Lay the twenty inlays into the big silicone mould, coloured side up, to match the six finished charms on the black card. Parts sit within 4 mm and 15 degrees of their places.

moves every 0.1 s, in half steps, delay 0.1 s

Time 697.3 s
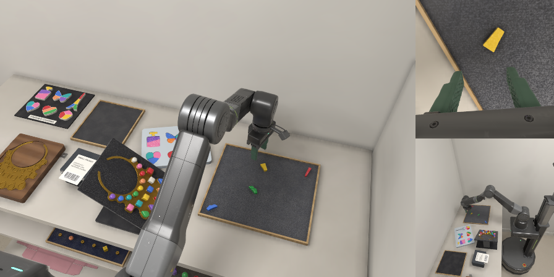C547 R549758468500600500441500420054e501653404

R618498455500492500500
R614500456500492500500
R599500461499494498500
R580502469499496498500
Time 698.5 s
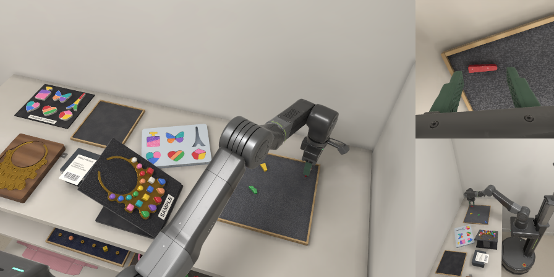C547 R589760454500600500448500415054e524666399

R496498499
R494498500
R494498500
hold
hold
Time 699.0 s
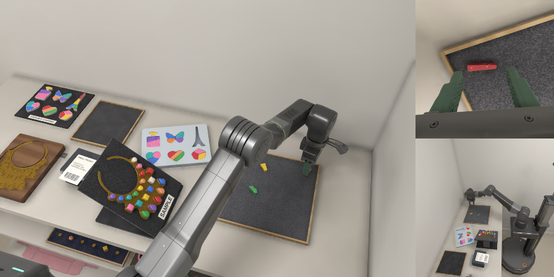C547 R589760454500600500448500415054e523665399

R498504501
R500514500
R501524502
R501526502
R498522501
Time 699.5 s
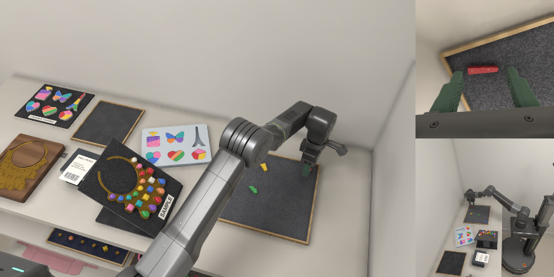C547 R589763454500600500448500415054e524668399

R497512499
R497504499
hold
R497498499500500500484
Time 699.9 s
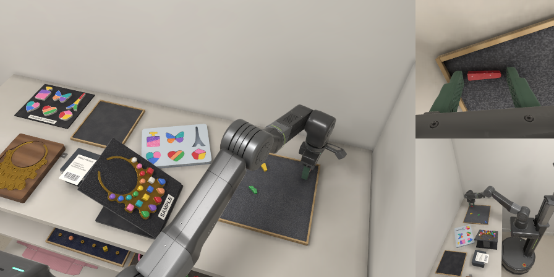C547 R589767455500600500448500415054e525670400

hold
hold
hold
hold
hold
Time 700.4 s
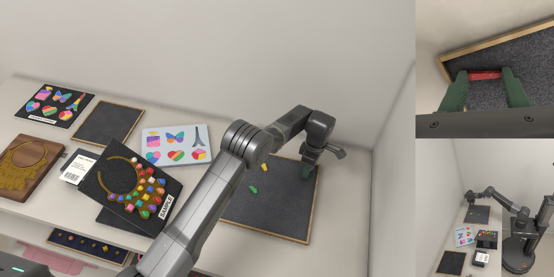C547 R589767455500600500448500415041e525670400

hold
R497498499502500499496
hold
hold
hold
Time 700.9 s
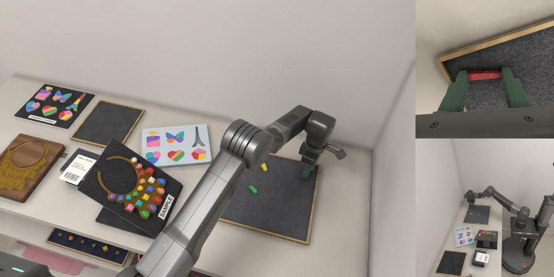C547 R589767455500600500448500415041e525669400

R498480501500498500500
R492462502500490500500
R462452518500466500500
R427454535500440500500
R412470546499424498500
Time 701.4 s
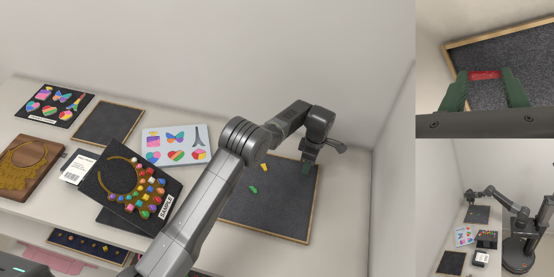C547 R586761456500600500459500409041e522665400

R410488547500416500500
R413498544498414501500
R420498539500414500500
R424498538501414502500
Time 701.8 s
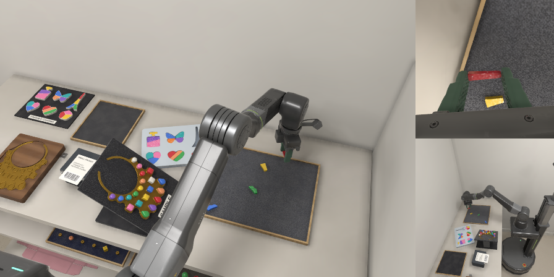C547 R567757467500600500519499402041e511659404

R428498537501414502500
R430498536500414500500
R431498534500412500500
R433498533500412500500
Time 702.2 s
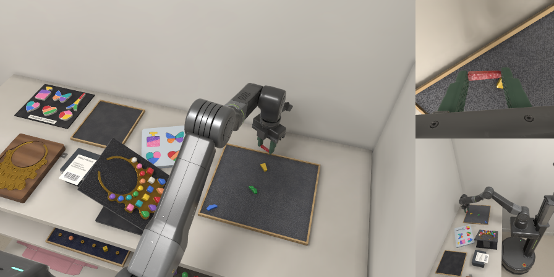C547 R551757475500600500576500435041e502658408

R433498533500414500500
R433498535500414500500
R433498535502414499500
R433500533503414501500
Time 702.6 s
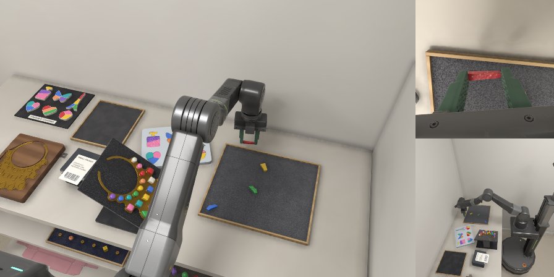C547 R536757483500600499600500496041e493658411

R431498534500412500500
R430498536500412500500
R428498537500414500500
R424498538500414500500
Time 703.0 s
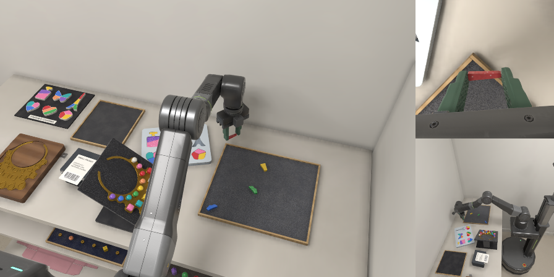C547 R521757491500600500581500559041e485660415

R419500542500414500500
R412502546500414500500
R408504547501418502500
R419516542503434501500
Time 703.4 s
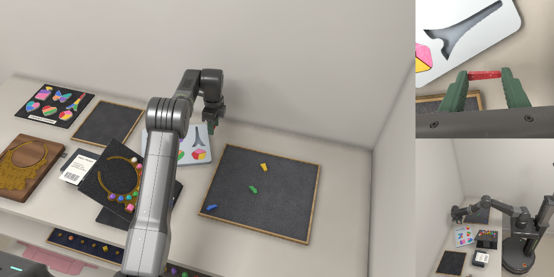C547 R505757500500600499535500594041e475665419

R439528531502452499500
R465532517500474500500
R489526504
R501514497
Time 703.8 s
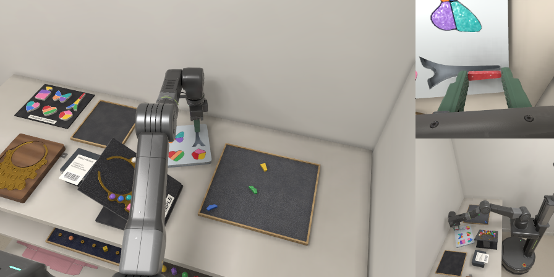C547 R489763509501600499490501599041e468674424

hold
hold
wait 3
R503498497
hold
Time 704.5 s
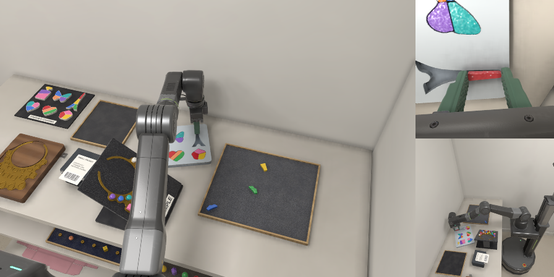C547 R489765509500600500490500599041e468675424

hold
hold
R501504497
R501510496
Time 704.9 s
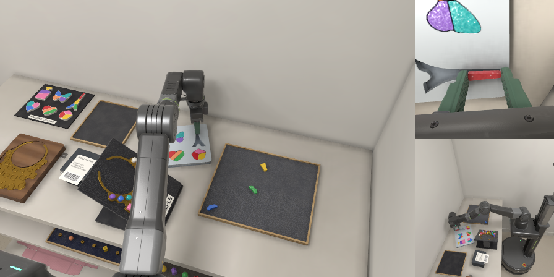C547 R489765508500600500490500599041e468675424

R501508496
R501502497
hold
hold
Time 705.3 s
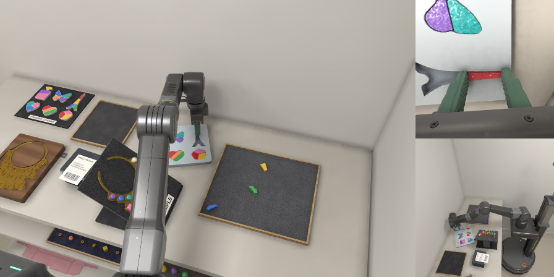C547 R489767508500600500490500599041e468675424

R499498498500500500510
R499498498500500500509
hold
hold
hold
